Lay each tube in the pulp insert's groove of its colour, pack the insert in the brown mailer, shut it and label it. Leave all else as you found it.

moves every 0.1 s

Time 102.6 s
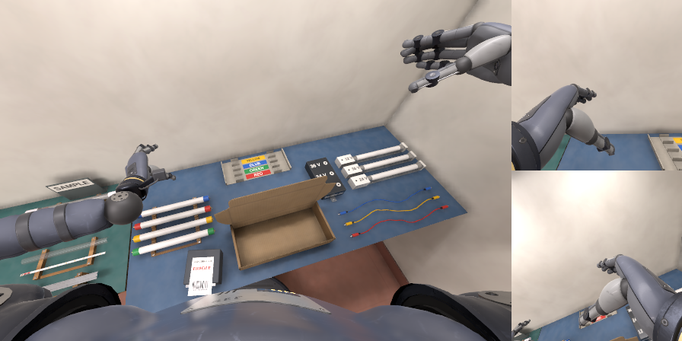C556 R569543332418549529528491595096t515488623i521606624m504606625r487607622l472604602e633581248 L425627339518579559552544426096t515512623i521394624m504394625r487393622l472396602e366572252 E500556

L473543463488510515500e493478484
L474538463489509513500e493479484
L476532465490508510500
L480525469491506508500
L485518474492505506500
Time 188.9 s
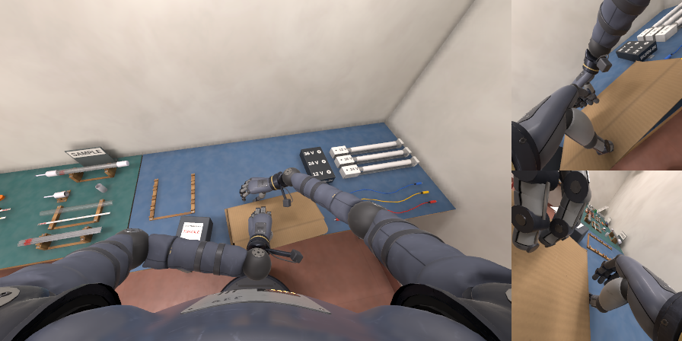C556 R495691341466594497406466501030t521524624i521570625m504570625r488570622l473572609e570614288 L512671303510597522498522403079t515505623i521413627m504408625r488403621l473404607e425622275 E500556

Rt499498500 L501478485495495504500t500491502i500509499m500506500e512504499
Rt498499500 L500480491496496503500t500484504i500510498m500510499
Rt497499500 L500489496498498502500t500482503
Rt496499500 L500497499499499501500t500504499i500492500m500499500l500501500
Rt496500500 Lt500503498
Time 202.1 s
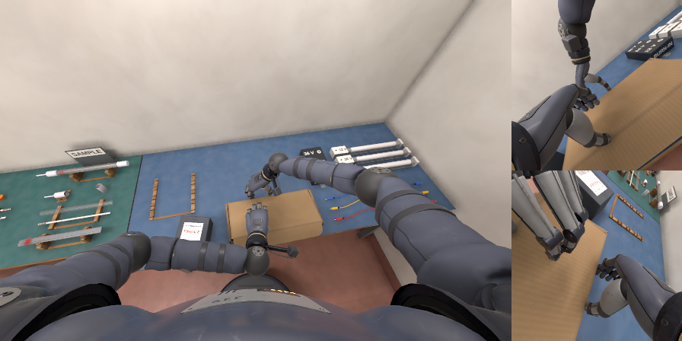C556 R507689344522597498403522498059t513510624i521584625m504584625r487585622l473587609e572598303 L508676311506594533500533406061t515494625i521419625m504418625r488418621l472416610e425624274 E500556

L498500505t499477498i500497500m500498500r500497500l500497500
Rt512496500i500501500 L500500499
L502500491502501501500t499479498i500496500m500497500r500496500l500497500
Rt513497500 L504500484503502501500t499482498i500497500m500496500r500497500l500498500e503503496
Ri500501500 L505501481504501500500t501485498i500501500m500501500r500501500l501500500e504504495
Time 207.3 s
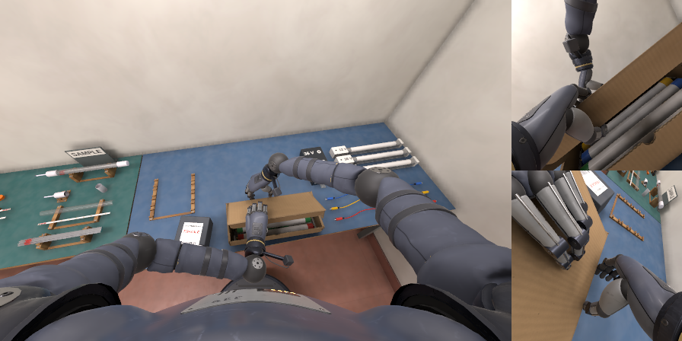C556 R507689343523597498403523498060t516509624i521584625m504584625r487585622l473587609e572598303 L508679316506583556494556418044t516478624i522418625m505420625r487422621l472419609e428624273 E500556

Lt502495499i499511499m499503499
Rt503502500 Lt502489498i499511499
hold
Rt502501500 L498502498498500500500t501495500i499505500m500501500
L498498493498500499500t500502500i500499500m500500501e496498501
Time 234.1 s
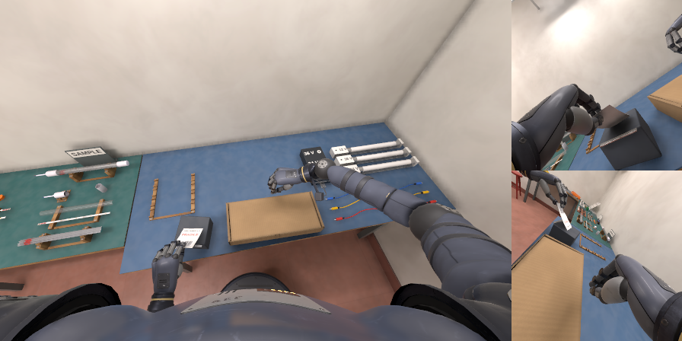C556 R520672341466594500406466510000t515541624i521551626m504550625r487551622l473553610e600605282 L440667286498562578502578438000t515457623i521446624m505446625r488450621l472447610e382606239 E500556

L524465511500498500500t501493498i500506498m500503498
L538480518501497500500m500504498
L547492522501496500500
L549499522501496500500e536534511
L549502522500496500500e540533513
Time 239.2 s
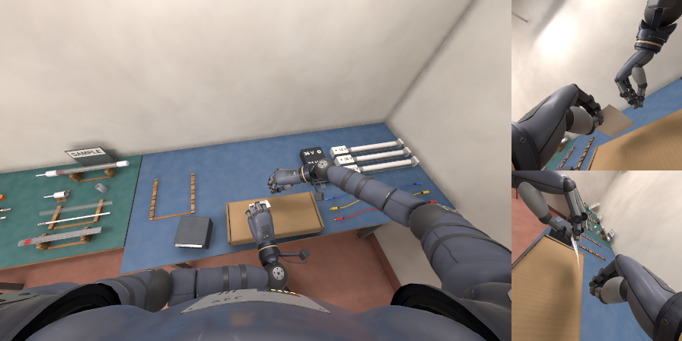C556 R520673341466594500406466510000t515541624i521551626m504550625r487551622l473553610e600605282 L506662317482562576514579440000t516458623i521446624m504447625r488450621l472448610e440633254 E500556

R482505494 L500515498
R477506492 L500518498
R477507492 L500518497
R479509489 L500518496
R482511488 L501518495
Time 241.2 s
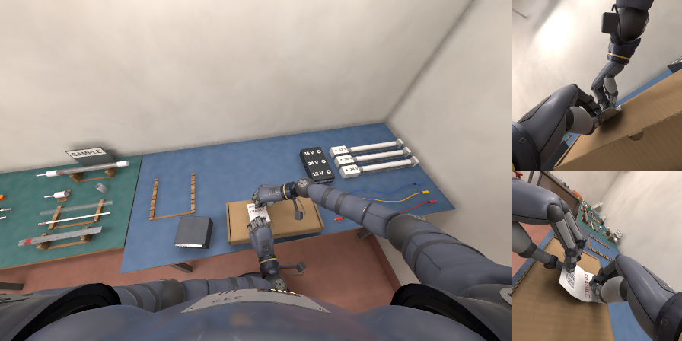C556 R504686331465594501407465509000t515547622i522553626m503549624r487551622l473553610e591613280 L506681311482562577514579440000t515459623i521447624m504447624r488450621l472448610e448634249 E500556

hold
hold
L499500502
hold
hold
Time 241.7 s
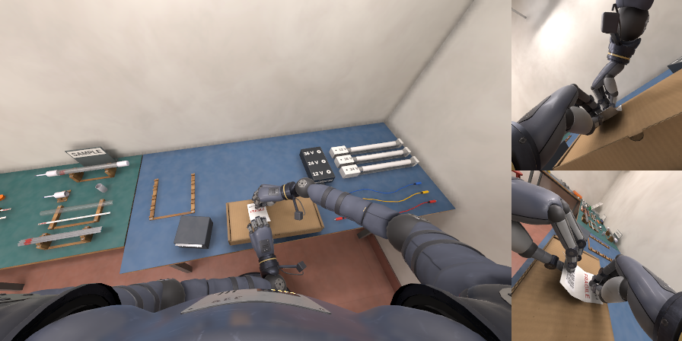C556 R504686331465594501407465509000t515547622i522553626m503549624r487551622l473553610e591613280 L506681312482562577514579440000t515459623i521447624m504447624r488450621l472448610e448634249 E500556

hold
Lt500496499i500503500m500503499
L499501501t499500500i500501500m500501500
Lt500502500i500498500m500498500r500498500l500498500
Lt500503500i500497500m500497500r500497500l500497500
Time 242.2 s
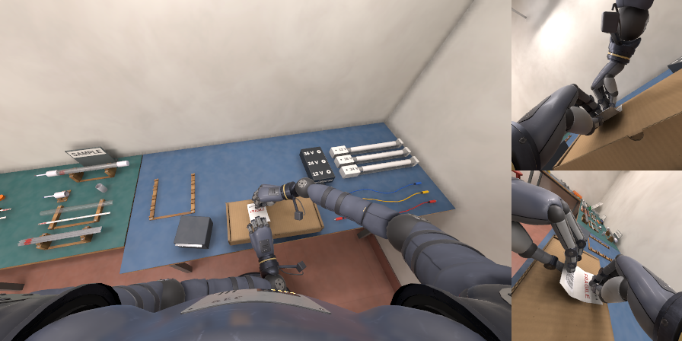C556 R504686331465594501407465509000t515547622i522553626m503549624r487551622l473553610e591613280 L506681312482562577514579440000t516460624i521447624m504446625r488449621l472447610e447634249 E500556

Lt500504500i500495500m500496500r500495500l500495500
Lt500509500i500491500m500491500r500488500l499490500
Lt499512500i500491500m500490500r500491500l500489500
Lt499512501i500493501r500490500
Lt499510501i500496501m500496501r500494501l501493500
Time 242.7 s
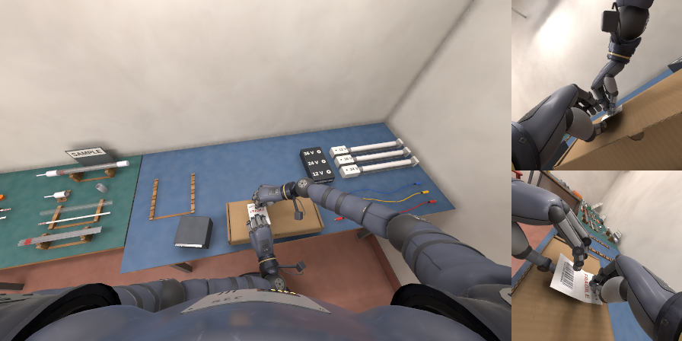C556 R504686331465594501407465509000t515547622i522553626m503549624r487551622l473553610e591613280 L506681312482562577514579440024t516474624i521436625m504435625r488436621l472435610e448634249 E500556

hold
Lt499504500i500499500
Lt498502500
Lt498500500
hold
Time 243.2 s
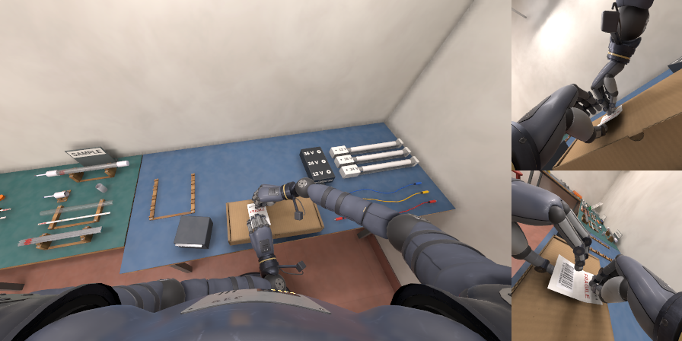C556 R504686331465594501407465509000t515547622i522553626m503549624r487551622l473553610e591613280 L506681312482562577514579440028t515477625i521434625m504434626r488434622l472431610e448634249 E500556

Lt499498499
L500500498i500498500m500499500r500498500l500499500
L501499492t501497500
R501504499 L502498487t501499500i500498500m500498500r500498500l500498500
R501498497 L501498485
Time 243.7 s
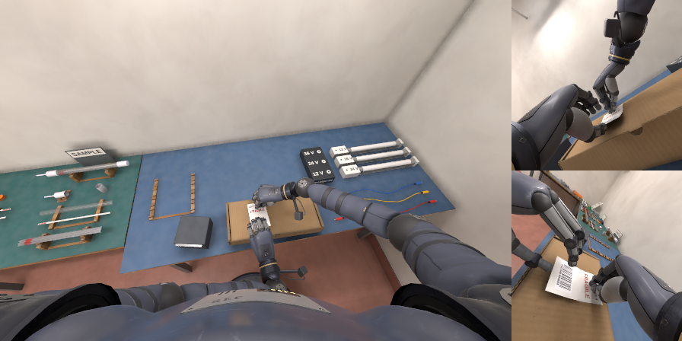C556 R505686330466594501406466509000t515547622i522553626m503549624r487551622l473553610e591613280 L507680307482562576514579440028t515475624i521432625m504432626r488432622l472430610e447634247 E500556

R502495488 L500497485i500499500r500499500e498500495
R504495474m501496498 L499496483m500499500e497500495
R504501471 L499495482t500501500i500499500r500499500l500499500e496501493
R503507480 L498495481e495501489
R501509493 L496495484i500499500m500499499r500499500l500499500e494501487
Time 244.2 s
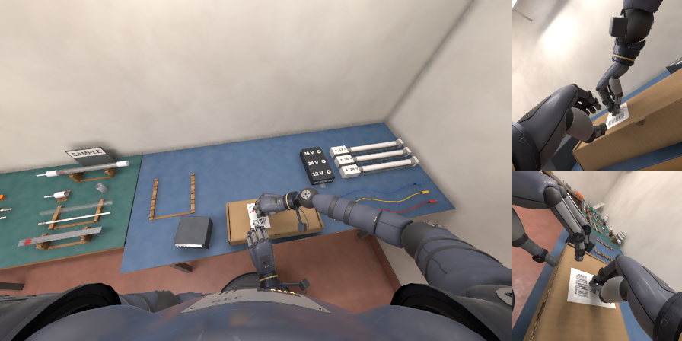C556 R506686320466594500406466510000t515547623i522553626m504549624r487551622l473553610e597613275 L506678298482562576514579440029t515475624i521431625m504431626r488430622l472429610e445635243 E500556

R500508499 L493496487
R500508500 L491496490t500502500i500499500m500498500r500499500l500498500
R500509500 L490495492e488500487
R500505499 L488495493i500499500r500498500e487500484
R500498498 L488494494i500499500
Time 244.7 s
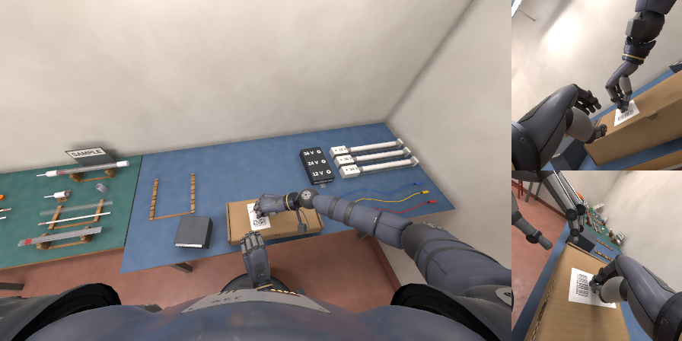C556 R506686320466594501407466510000t515547622i522553626m504549624r487551622l473553610e597613275 L501675292482562576514578440033t515477624i521430625m504429625r488429622l472427610e439634236 E500556

R501495490 L486492495t500502500i500498500m500498500r500498500l500498500
R503495477 L483489495i500498500
R505501473 L478487495t500504500i500497500m500497500r500497500l500497500e475496492
R503507482 L475485496499500500500e471494486
R500509493 L470481500496501498500t500505500i500495500m500495500r500495500l500495500e463491489
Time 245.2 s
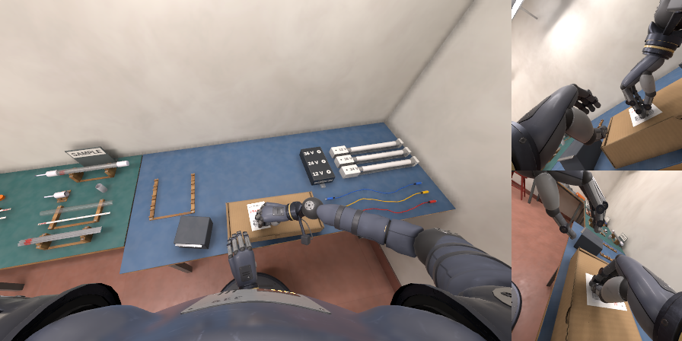C556 R507687311466594501406466510000t515547623i522553626m504549624r487551622l473553610e602612271 L490669290482563575514577438040t515481624i521426625m504426625r488425622l472424610e427633232 E500556

R499508500 L463478505492503496500
R500508500 L457476508489504495500t500507500i500492500m500493500r500493499l500493500
R500509500 L455474510487504495500
R500503500t502511495i498488495m501498499l500501500 L459475510488504495500t500506500i500494500m500494500r500494500l501495500
R500492499t501502498i499495497m500502500r500503500l500504500 L468480508491504496500l500497500e458473508
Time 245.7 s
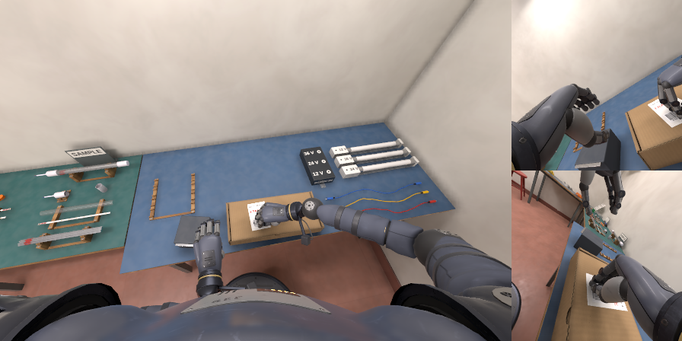C556 R508686311466594500406466510000t515547622i522553626m504549624r487551622l473553610e602612270 L469656294494579561515562423057t514489624i521417625m504417625r488416622l472414610e399621232 E500556

R503480500499501500500t500490501i500506500m500509501r500508500l500505500 L480487505494502497500
R509471502500503501500t500485502i500512501m500510501r500508499l500507500
R520469502500505501500t500488502i500507499m500510501r500507500l500508500 L500499500500500500500
R532469503499509501500t500488501i499508499m500510500r500509500l500507500 L501500499
R539469505498511502500m500507500l500507500
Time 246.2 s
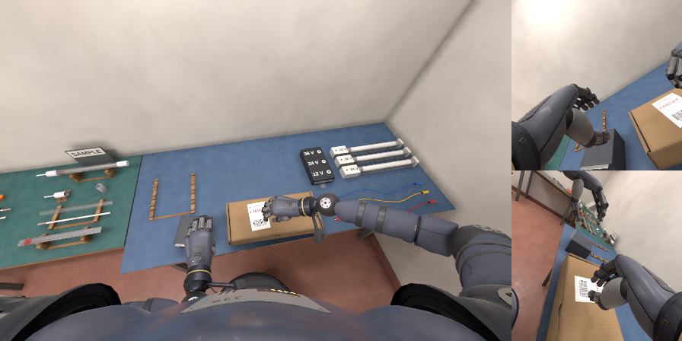C556 R518671312465594503408465520018t515531624i521563625m504563625r487564622l473564610e614602269 L465654294496581559515558420059t514490624i521416625m504416625r488415622l472413610e392616233 E500556

R541469506497512502500t500491500i500509500m500509500r500509500l500509500
R541470506498512502500i500506500l500508500
R540470506498512502500t500492500i500508500m500508500r500508500l500510500
R535474505498510502500t500494500r500506500
R527480503498508501500t500494500i500506500m500506500r500506500l500506500
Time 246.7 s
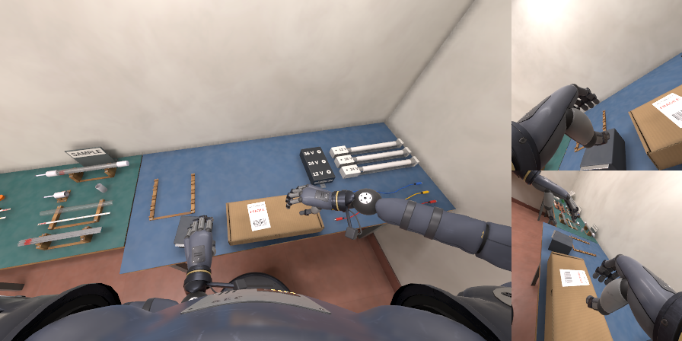C556 R536657314463593507415463538038t515521624i521573625m504573625r487574622l473576610e629587257 L465654294496581559515559420059t514490624i521416625m504416625r488415622l472413610e392616233 E500556

R516488502499505501500
R506495501
hold
hold
R500500500
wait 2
L501500499
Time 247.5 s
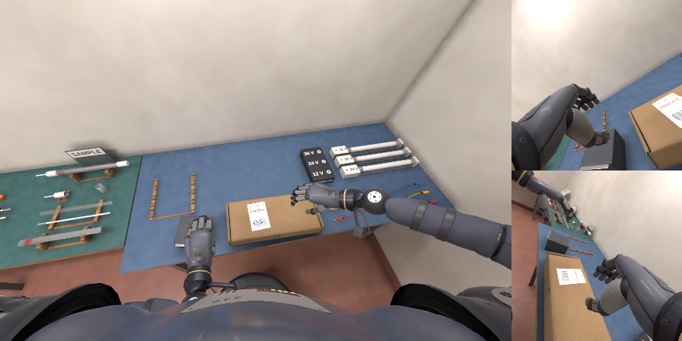C556 R541654315462592508417463542045t515517624i521577625m504577625r487577622l473579610e631584254 L465654294496581559515559420059t514490624i521416625m504416625r488415622l472413610e392616233 E500556

hold
hold
hold
hold
hold
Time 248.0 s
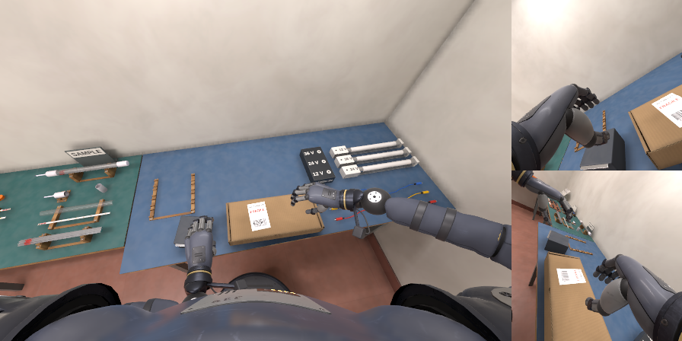C556 R541654315462592508417463542045t515517624i521577625m504577625r487577622l473579610e631584254 L466654294496581559515559420059t514490624i521416625m504416625r488415622l472413610e392616233 E500556

hold
hold
hold
hold
hold
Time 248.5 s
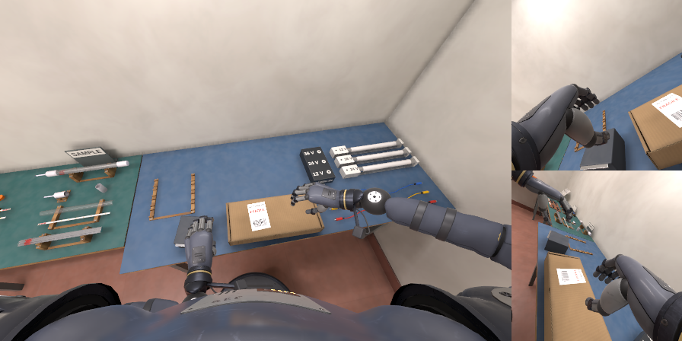C556 R541654315462592508417463542045t515517624i521577625m504577625r487577622l473579610e631584254 L466654294496581559515559420059t514490624i521416625m504416625r488415622l472413610e392616233 E500556

done
